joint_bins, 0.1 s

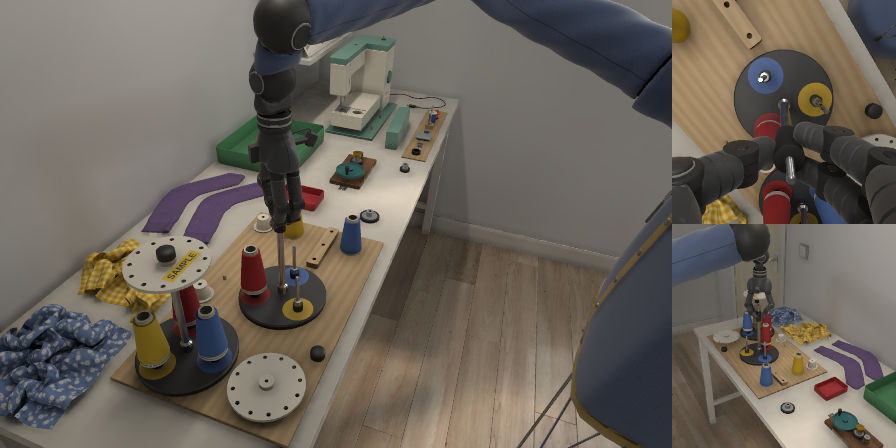R joints 108 9 -102 93 -79 18 19, 737 126 984, -1 2 -100, -91 42 2, 12, tips 0 -17 175, 15 17 177, -15 16 178. Torso joints 626. Base. Camera 223 684 1503, 45 -67 -58, -81 -58 4

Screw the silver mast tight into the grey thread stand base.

127 128 130 128 127 127 160 0 128 128 128 128 128 128 128 128 128 128 128 128 128
